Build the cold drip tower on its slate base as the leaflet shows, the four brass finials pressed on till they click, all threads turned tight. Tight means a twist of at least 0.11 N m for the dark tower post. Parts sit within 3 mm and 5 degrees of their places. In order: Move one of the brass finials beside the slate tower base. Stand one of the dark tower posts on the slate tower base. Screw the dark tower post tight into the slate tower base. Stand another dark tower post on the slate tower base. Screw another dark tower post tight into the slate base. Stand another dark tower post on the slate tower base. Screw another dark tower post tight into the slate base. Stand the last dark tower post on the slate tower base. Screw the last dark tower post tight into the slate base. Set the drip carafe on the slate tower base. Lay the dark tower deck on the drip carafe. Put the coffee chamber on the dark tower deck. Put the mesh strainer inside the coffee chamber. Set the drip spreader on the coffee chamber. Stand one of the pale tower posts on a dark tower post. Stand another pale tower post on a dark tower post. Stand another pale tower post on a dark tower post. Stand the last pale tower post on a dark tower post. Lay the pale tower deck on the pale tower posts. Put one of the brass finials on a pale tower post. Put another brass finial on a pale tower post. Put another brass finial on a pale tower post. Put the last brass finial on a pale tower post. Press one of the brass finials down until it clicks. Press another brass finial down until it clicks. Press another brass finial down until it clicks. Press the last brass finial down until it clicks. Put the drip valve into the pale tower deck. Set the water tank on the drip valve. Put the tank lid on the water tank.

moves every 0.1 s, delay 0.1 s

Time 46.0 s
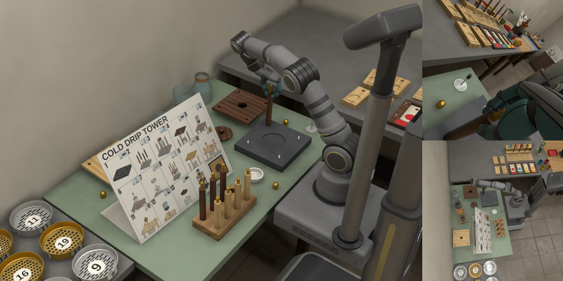C539 R550769642501600500592499461012t513526604i520551605m505551604e564714583

Rt502512496i498493498m500497499
R501498500500498500500t500503500i499498500m500499500
R501498500500490500500t500499500i500501500m500501500
R501498500500471500500t500499500i500501500m500502500
R500499500500452501500t500499500i500502500m500503500
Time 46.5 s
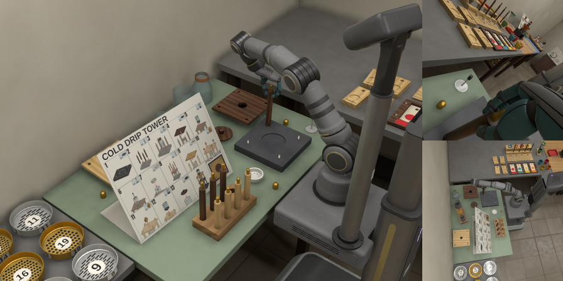C539 R550769642501600500594499466015t513524604i520553605m505552604e564713582

R500499500500439500500t500498500i500503500m500503500
R500499500500435500500t500497500i500504500m500503500
R500499500500435500500
R500499500500435500500t500498500i500503500m500502501
R500499500500436500500m500502501
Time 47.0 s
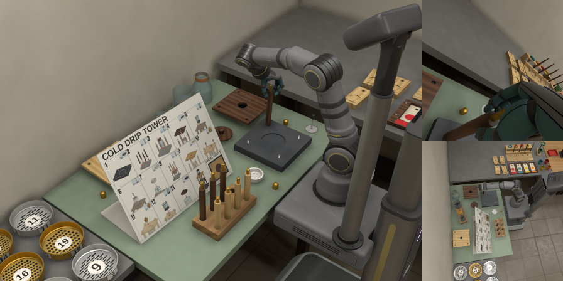C539 R550769642500600500584500554022t513521604i520557605m505556604e576702569

R500499500500435500500t500499500m501502501
R500500501499436500500
R500500501499436500500m501501500
R500500501500438500500m500501500e537499489
R500499501500440501500e537502499
